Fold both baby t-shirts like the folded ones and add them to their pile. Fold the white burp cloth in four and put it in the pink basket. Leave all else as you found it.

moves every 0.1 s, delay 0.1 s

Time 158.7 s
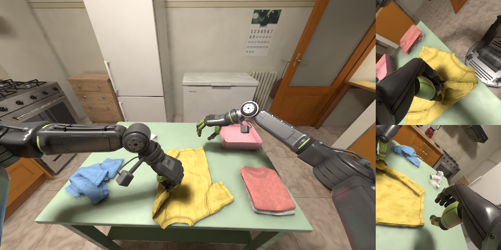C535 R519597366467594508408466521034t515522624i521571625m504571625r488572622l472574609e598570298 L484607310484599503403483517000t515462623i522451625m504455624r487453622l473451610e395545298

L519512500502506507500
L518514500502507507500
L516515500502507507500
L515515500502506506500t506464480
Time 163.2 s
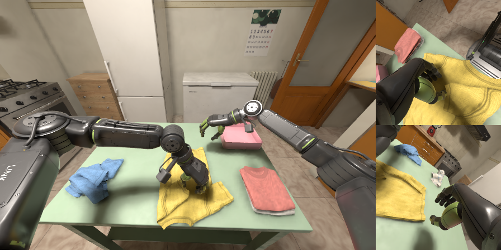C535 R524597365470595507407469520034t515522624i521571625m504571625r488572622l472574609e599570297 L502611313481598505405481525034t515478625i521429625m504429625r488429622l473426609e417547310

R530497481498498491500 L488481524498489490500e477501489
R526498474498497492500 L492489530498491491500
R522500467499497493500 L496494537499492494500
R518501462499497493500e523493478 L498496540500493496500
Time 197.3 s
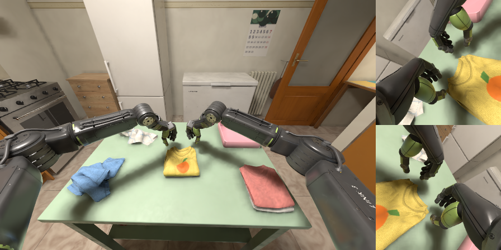C535 R506606370500600496442503581030t515524624i521570625m504569625r487570621l473572609e582565307 L476606368500600496449497414030t515476624i521431625m504431625r488430622l473428609e402557304

Rt500496500i500504500m500504500r500504500l500504500 Lt500504500i500496500m500496500r500496500l500496500
R500502497501501500500 L500501497500499500500
R499505495501502500500 L500505496501497500500
R498509493501504500500 L500509494501496500500
R497511492502505500500 L500511493502495500500
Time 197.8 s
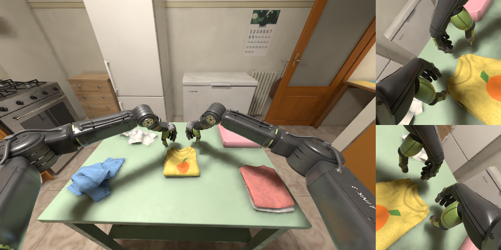C535 R506608369500600497443503582037t515521624i521573625m504573625r487574621l473575609e583566307 L476608367500600497451497413037t515479624i521427625m504427625r488427622l473425609e402558303

R497512491502505500500 L500512492502495500500
R497512492502505500500 L500512492502495500500e499504499
R498510493501505500500 L500509494501496500500e500501500
R499507495501503500500 L500506495501497500500
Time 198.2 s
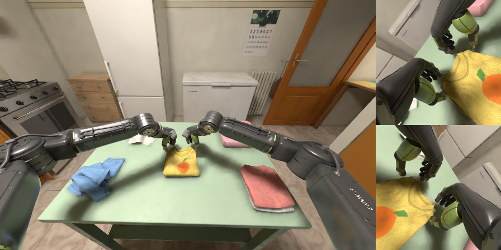C535 R504613366500600499449501586038t515520624i521573625m504573625r487574621l473576609e583569306 L476613365500600499458499409037t515480624i521427625m504427625r488426622l473424609e401560302

R499503496
R500499498
hold
hold
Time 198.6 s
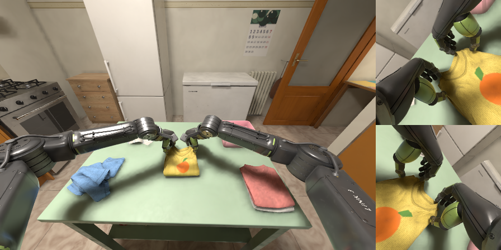C535 R504615365500600500451500587038t515520624i521573625m504573625r487574621l473576609e583570306 L476615364500600500460500408037t515480624i521427625m504427625r488426622l473424609e400560302

hold
hold
R501498500
hold
hold
R501499499
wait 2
R500502499 L500503499
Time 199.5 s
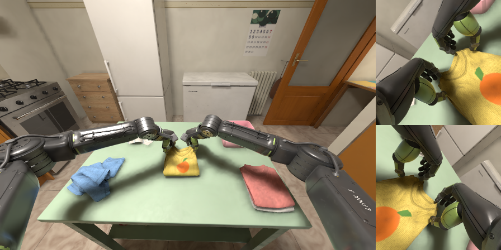C535 R504615365500600500451500587038t515520624i521573625m504573625r487574621l473576609e584570306 L476615364500600500460500408037t515480624i521427625m504427625r488426622l473424609e400560302

R500507499500501500500 L500507499500499500500
R500511499 L500511499
R500513499 L501512499
R500513499500500501500 L501512499
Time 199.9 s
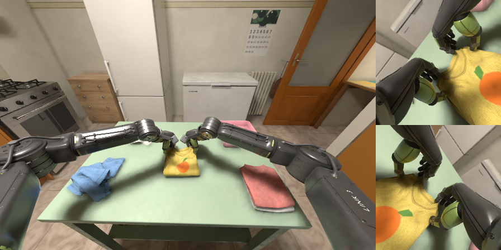C535 R504617365500600500452500588038t515520624i521573625m504573625r487574621l473576609e583571306 L476618364500600500461500408037t515480624i521427625m504427625r488426622l473424609e400561302

R500510499 L501510499
R501507498 L500507499
R500505498 L500505499
R500504499 L500504499500500501500
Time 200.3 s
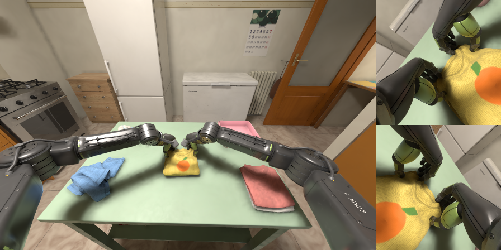C535 R504622365499600500452500588038t515520624i521573625m504573625r487574621l473576609e583574305 L476622364500600500461500408038t515480624i521427625m504427625r488426622l473424609e401564302

hold
R501504499
R501504499
Lt501499501i500499501
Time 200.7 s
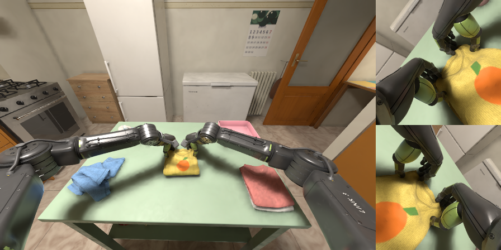C535 R504622366499600500452499588038t514520624i521573625m504573625r487574621l473576609e583574306 L476622364500600500461500408038t515480624i521427625m504427625r488426622l473424609e401564303

Rt502500500
hold
Rt502499501 Li500498500
Ri500499501
hold
R500505499 Li500498500
Lt501499499
Rt502500500
R501505498
Ri500501499
Rt501505500i500492499m500495500r500495500l500496500 Lt500495500i500504500m500505500r500505500l500506500
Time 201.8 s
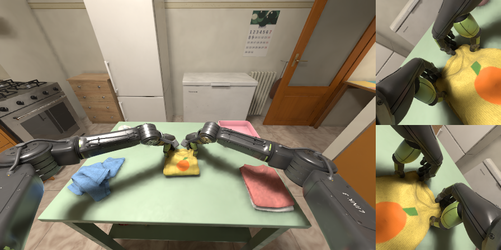C535 R504622366499600500452499588038t515520624i521573626m504573625r487574621l473576609e583574306 L476622365500600500461500408038t515480624i521427625m504427625r488426622l473424609e401564303

Ri500493499 Lt500496500
Rt500505500i500495500r500495500l500496500 Li500504500m500505500r500505500
R501504499t501506500i500495500m500495500r500495500l500495500 Lt500496500i500505500m500505500r500505500l500505500
Rm500495500r500495500l500495500 Lm500505500r500505500l500505500
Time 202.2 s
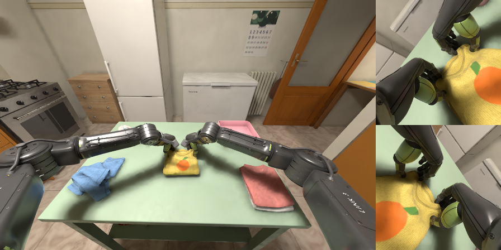C535 R504622366499600500452500588032t514521625i521567625m504568625r487569621l473571609e583574306 L476622365500600500461500408032t515478624i521430625m504432625r488432622l472430609e401564303

Rt501506500i500495500m500495500r500495500l500495500 L499505498t500496500i500505500m500505500r500505500l500505500
Rt501502500i500495500m500495500r500495500l500495500 Lt500495500i500505500m500505500r500505500l500505500
Ri500495500m500495500r500495500l500495500 L500504498t500495500i500505500m500506500r500505500l500505500
R500504499i500494500m500495500r500495500l500495500 Lt500494500i500506500m500506500r500505500l500505500
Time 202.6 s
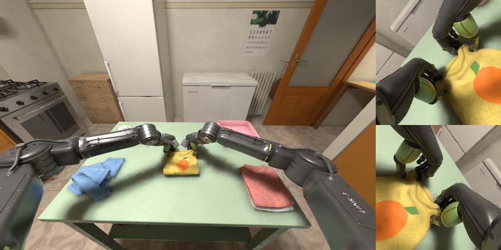C535 R504622366499600500452500588025t514523625i521562626m504562625r487562621l472565609e583574306 L476622365500600500461500408025t515476624i521434626m504438626r488438622l472437609e401564303

Ri500494500m500495500r500495500l500495500 Lt500494500i500506500m500506500r500505500l500505500
R501504499i500493500m500494500r500495500l500495500 Lt500493500i500507500m500506500r500505500l500505500
Ri500492499m500494499r500495500l500494500 Lt500498499i500507499m500507499r500505500l500505500
Ri500492499m500494500r500495500l500494500 Li500508499m500507499r500505500l500505500
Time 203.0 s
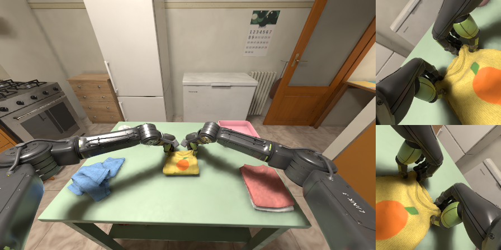C535 R504622366499600500452499588020t514522625i521557627m504557626r487556622l472559609e583574306 L476622365500600500461500408017t515473625i521439626m504444626r488444622l472443609e401564303

Ri500492498m500494499r500495500l500494500 L499504498i500508499m500507499r500506500l500505500
Ri500493498m500495500r500495500l500494500 Lm500506499r500506500l500505500
Rm501494499r500495500l500495500 L499504498t501491499i500505498m500502498
Rt502520496i499492497m501497498r500496500 Lt502475493i499512495m500506496l501503500
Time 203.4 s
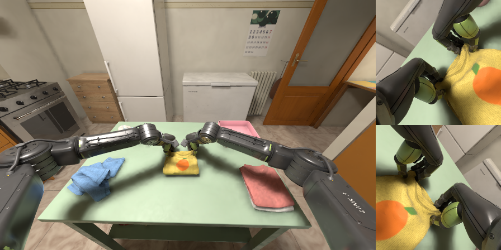C535 R504622366499600500452500588013t515522625i522550625m503551626r487550622l472551610e583574306 L476622365500600501461500408012t515474624i521444626m504450626r488451622l472449609e401564303

Rt503535488i497485493m501493495 Lt504461484i498520490m501510494r500502500
Rt506547479i497478489m501490494 L499504498t505460481i498521490m501511494
R501503499t505541480 Li498521490m501512494
Rt505539481m500489495 Li497522490m499514493
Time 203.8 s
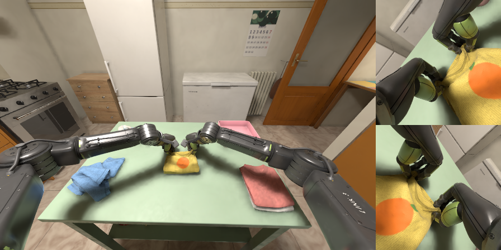C535 R504622366499600500452500588002t515533623i523549625m505549625r487547622l472549609e583574306 L476622364500600500461500408001t517464623i522446625m506449626r487453622l473451609e401564303

R501504499t506539480i496476487m499488494 Lt504465482i498524489
L499505499t504465481i498525488m502513493
Rt506540480m497487494 Li498525488m501514493
L499504499t504464481i498526488
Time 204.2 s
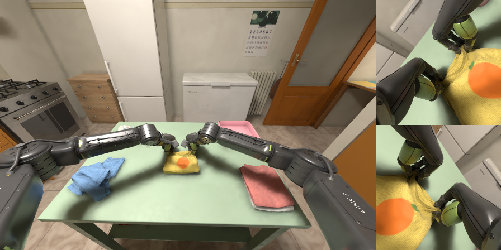C535 R504622366499600500452499588001t515533623i522549625m507549625r487547622l472549609e583575306 L476622365500600501461501408000t516463623i521446626m504451626r488453622l473451609e401564303

Rt506540480m499486493
R501504499t506541479 Li497527488
Lt505463480i497527487
R501505499
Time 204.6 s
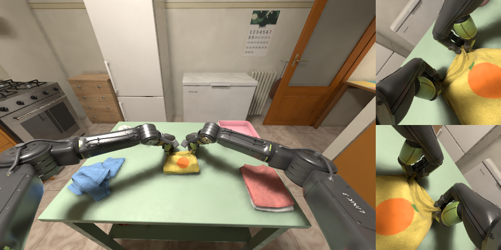C535 R504622366499600500452499588000t514533624i522549625m505548626r487547622l472549609e583575306 L476622365500600500461500408000t516462623i522446627m503454626r488453622l473451609e401564303

Li496527487
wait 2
R501501499 L500501498
R501497498 L500498497t504462479
R501492498 L499493497500501500500
R501486497500499499500 L499487496
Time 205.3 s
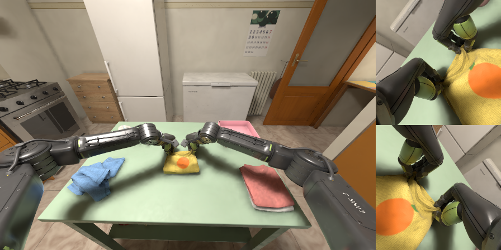C535 R504622365499600500452500588000t514534624i522549625m505549626r487547622l472549609e583574305 L476621364500600500461500408000t516462623i522447627m503454625r488453622l473451609e401564303

R501482496 L500483496500501500500
R501482496500498500500 L500482496500502500500
R501482497 L500483496
R501483498500499500500 L500485497
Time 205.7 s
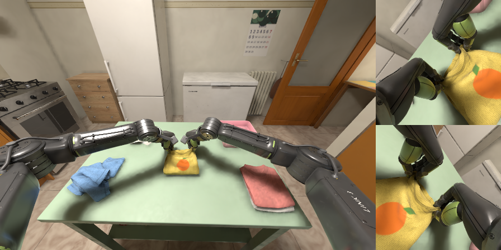C535 R504616364500600500451500587000t514535623i522550626m505549626r487547622l472549609e584571305 L476615363500600500459500409000t516461623i522447627m503454625r488453622l473451609e400561302

R501487498500499499500 L501487498500501500500
R501490498 L501490498
hold
hold
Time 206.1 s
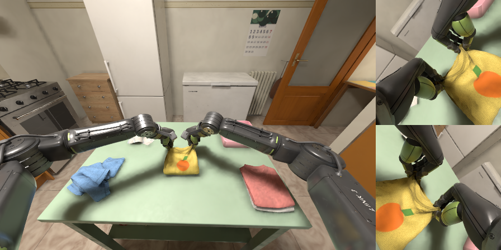C535 R504610364501600500449501586000t514535623i522550626m505549626r487547622l472549609e584569306 L476610362500600500458500409000t516461623i523447627m503454625r488453622l473451609e399559301

L500499499
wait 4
R500501499499500500500 L500502499
R500505499498501499500 L500505500500501501500
R500509498497502498500 L501508501
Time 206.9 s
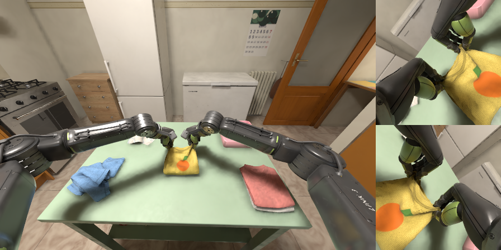C535 R504610364501600499449501586000t514535623i522550626m505549626r487547622l472549609e584569306 L476610362500600500458500409000t516461623i523447627m503454625r488453622l473451609e399559301

R500511498496503498500 L502510501
R500513498495503498500 L501512501
R501513498495503498500 L501511501e502504501
R501510498496502498500 L501509500e503500502
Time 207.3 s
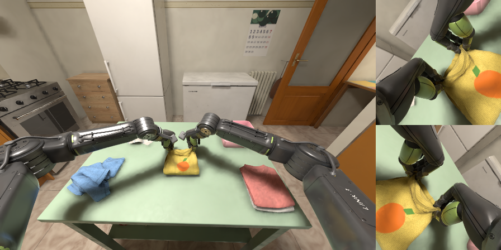C535 R504615363504600493453508588000t514535623i522550626m505549626r487547622l472549609e581570307 L476615362499600500457500410000t516461623i523447627m503454625r488453622l473451609e400561302

R500506499498501499500 L501506500e502502501
R500503499
hold
hold
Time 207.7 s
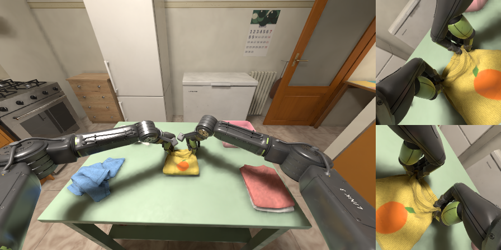C535 R504619363505599489455512588000t514535623i522550625m505549626r487547622l472549609e580571307 L476618363500600500457500410000t516461623i523447627m503454625r488453622l473451609e400562302

hold
Rt506536483i496478489m500488493r500501500l500501500
Rt504521492i498493496m499500497r500509501l499507501
Rt501498500i499512500m499513500r499516501l499518501
Rt501488501i500519500m498516500r500518500l500520500
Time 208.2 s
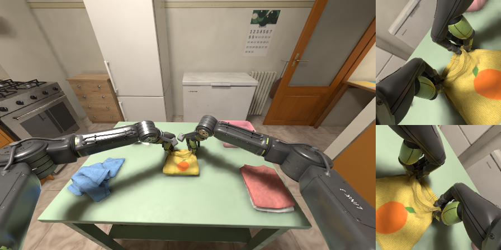C535 R504619363505599489455512588000t514536623i522552626m505551626r487552622l471553610e580571307 L476618363499600500457500410000t516461623i523447627m503454625r488453622l473451609e400562302

Rt501485502i499516499m500515499r501511499l501513499
Rt501487501i499514499m500512499r501509499l501506499
Rt500496500i499504499m500506499l501504499
hold
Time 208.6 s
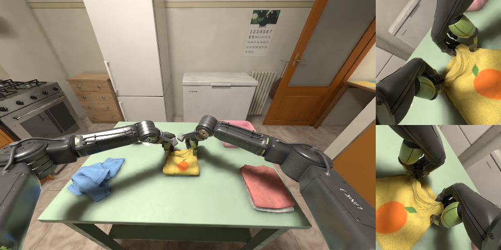C535 R504619363505599489455512588033t515523624i520571625m504569625r488568621l472569610e580571307 L476618363499600500457500410000t516461623i522447627m503454625r488453622l473451609e400562302

Ri501498500
Rt500501500l500501500
Rt500502500i500502501r500498500l500498500
Rt500507499i499500500m500499500r500496500l500496500
Rt501511498i500497500m500497500
Rt501512497i500495499m500497499
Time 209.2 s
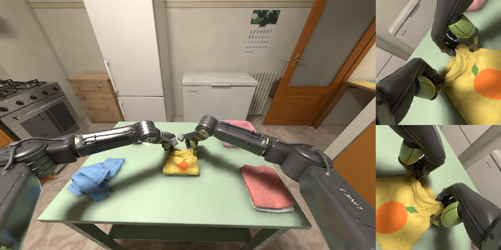C535 R504619363505599489455512588031t515525624i521571625m504570625r488568621l472570609e580571307 L476618363499600500457500410000t516461623i522447627m503454625r488453622l473451609e400562302

Rt500506499r500498500l500498500
Rt500500501m500498500r500498500l500498500
Rt499496501i500501500l500498500
Rt500496501r500498500l500498500
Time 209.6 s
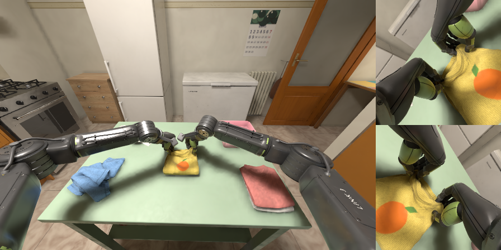C535 R504619363505599489455512588018t516534623i521567624m504566625r488565621l472567609e580571307 L476618363499600500457500410000t516461623i522447627m503454625r488453622l473451609e400562302

Ri500501501l500498500
Rt500498501
Rt500492501i500502500m500504500r500507500l500507500
Ri500502500
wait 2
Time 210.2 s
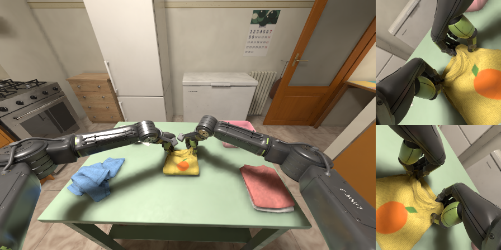C535 R504619363505599489455512588029t515526624i521569625m504569625r488568621l472570609e580571307 L476618363499600500457500410000t516461623i522447627m503454625r488453622l473451609e400562302

hold
R500503499
R501507499
R501507499
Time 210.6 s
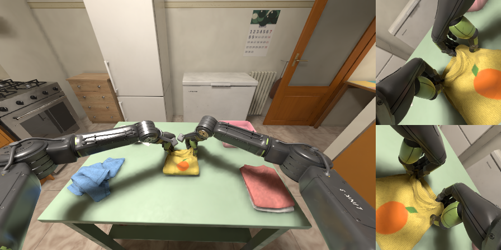C535 R504620363505599489455512588032t515524624i521570625m504570625r488570621l472572609e580571307 L476618363499600500457500410000t516461623i522447627m503454625r488453622l473451609e400562302

R501504499
R501504499
R501504499
R501504499
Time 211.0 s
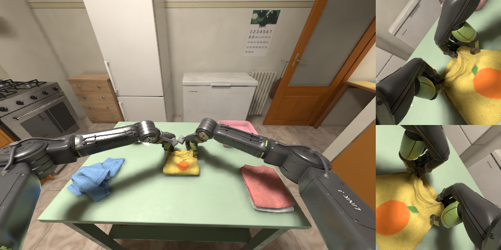C535 R504622363505599490455511588031t515524624i521569625m504570625r488570621l472572609e580573307 L476618363499600500457500410000t516461623i522447627m503454625r488453622l473451609e400562302

R501504498t499500500
Rm500500501
R502504498
Ri500501501
R501505498t500501500
hold
Ri501502501
hold
R502505498498500499500i501503501m500501500
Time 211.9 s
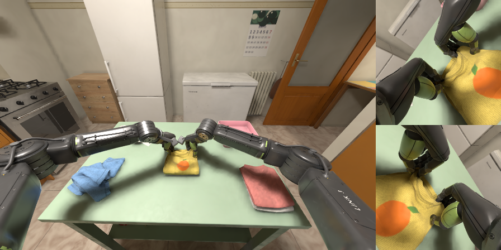C535 R504622363505599491455510589030t515524624i521568625m504569625r488570621l472572609e580573307 L476618363499600500457500410000t516461623i522447627m503454625r488453622l473451609e400562302

hold
Rm500502500
Ri500504500
Rt500505500i500495500m500496500r500495500l500495500
R501504497
Rt500505500i500496500m500496500r500495500l500495500
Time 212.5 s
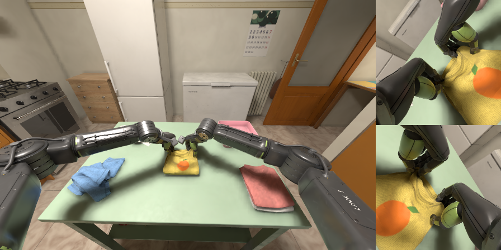C535 R504622363505599490455511588030t515525624i521568625m504569625r488570621l472572609e580573307 L476618363499600500457500410000t516461623i523447627m503454625r488453622l473451609e400562302

Rt500505500i500495500m500495500r500495500l500495500
Rt500505500i500495500r500495500l500495500
R501505498t500505500m500496500r500495500l501495500
Rt500505500i500495500m500495500r500495500l501495500
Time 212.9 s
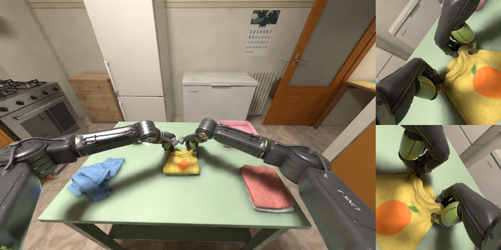C535 R504622363505599490455511588018t515530625i521562625m504563625r488563622l472564609e580573307 L476618363499600500457500410000t516461623i522447627m503454625r488453622l473451609e400562302

R502504497t500506500i500495500r500495500l500495500
R502504497t500507499i500495500m500495500r500495500l500495500
Rt500508499i500494500m500495500r500495500l500495500
Rt500508499i500494500m500495500r500495500l500495500
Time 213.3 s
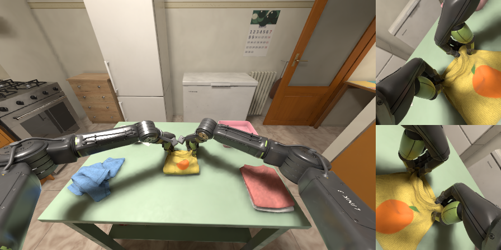C535 R504623363505599489455512588010t515533625i521558626m504559625r488557622l472558609e580573307 L476618363499600500457500410000t516461623i523447627m503454625r488453622l473451609e400562302

Ri500496500m500495500r500495500l500495500
Rt500502499i500499499m500494500r500495500l500495500
Rm500494499r500495500l500495500
Rm500493499
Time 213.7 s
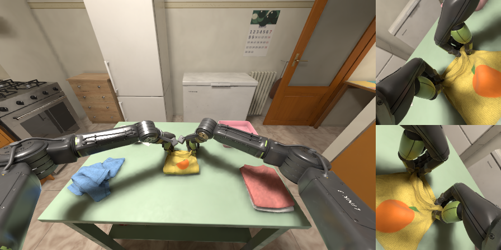C535 R504622363505599489455512588004t515535625i521555626m504554626r488551622l472552609e580573307 L476618363499600500457500410000t516461623i523447627m503454625r488453622l473451609e400562302

Rt501512497i499493498m500497498
Rt503527490i499485495m501494496
R501505497t505540480i498479491m501490494
Rt506543476i498477488m501488493
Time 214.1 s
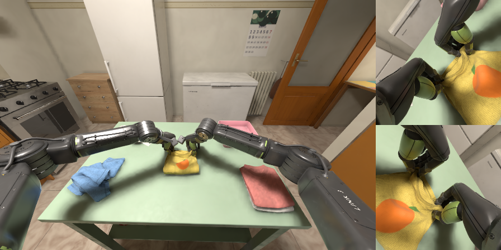C535 R504623363505599489455512588002t515536625i521554626m504552626r488548622l472549609e580573307 L476618363499600500457500410000t516461623i523447627m503454625r488453622l473451609e400562302

hold
hold
R502504498i498476488
hold
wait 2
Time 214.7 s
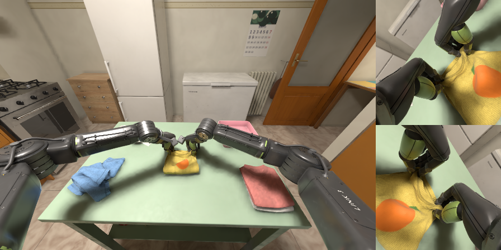C535 R504623363505599489455512588000t515538624i522554626m504552626r488548622l472549609e580573307 L476618363499600500457500410000t516461623i523447627m503454625r488453622l473451609e400562302

hold
R501505498
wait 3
R501501498500500500500 L500497499
R501497497 L500493499
R501491497501499500500 L501489498
R501485497502498501500 L501487497
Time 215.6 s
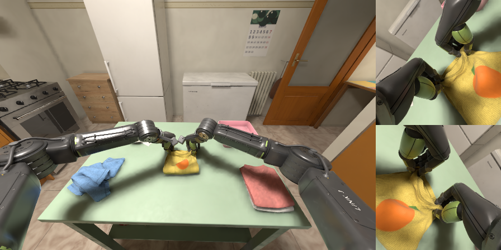C535 R504622363505599489455512588000t515539624i522555626m504552626r488548622l472549609e580573307 L476617363499600500457500410000t516461623i523447627m503454625r488453622l473451609e400562302

R500482497502498501500 L500486496
R500481497502499501500 L500485497
R500482497502499501500 L501485497
R500483497502498501500 L501486497
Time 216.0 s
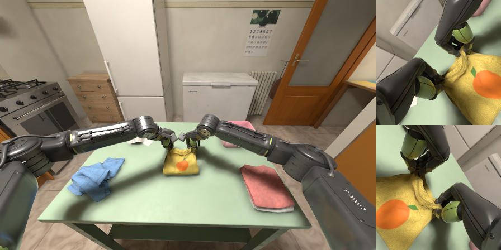C535 R504616362504600492453509588000t516540624i522555626m504552626r488548622l472549609e582571306 L476612362499600500457500410000t516461623i523447627m503454625r488453622l473451609e400559302

R501486498 L501488498
R501489498501499500500 L501491499
R500494499 L501495499
R500497499
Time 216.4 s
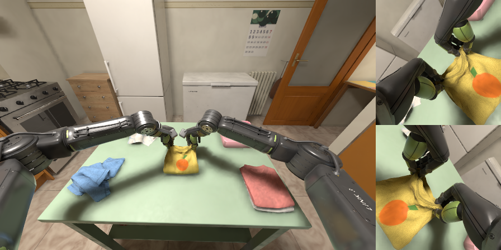C535 R504610361503600494451506587000t516540624i522555626m504552626r488548622l472549609e583569306 L476607362499600500457500410000t516461623i522447627m503454625r488453622l473451609e399557302

hold
hold
hold
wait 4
R501494498 L500495497499500499500
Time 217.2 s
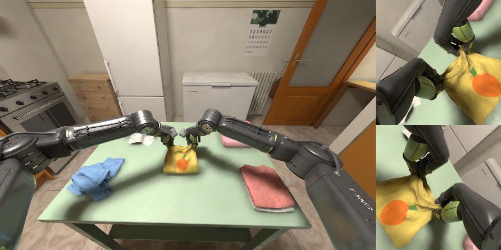C535 R504610361503600495451506587000t516540624i522555626m504552626r488548622l472549609e583568306 L476607361499600500457500410000t516461623i522447627m503454625r488453622l473451609e399557302

R501488495501499501500 L500489494499501499500
R501482492 L500483492499502500500
R501478490500498501500 L501480489499502500500
R502476488500498501500 L501478488498502500500e498486498
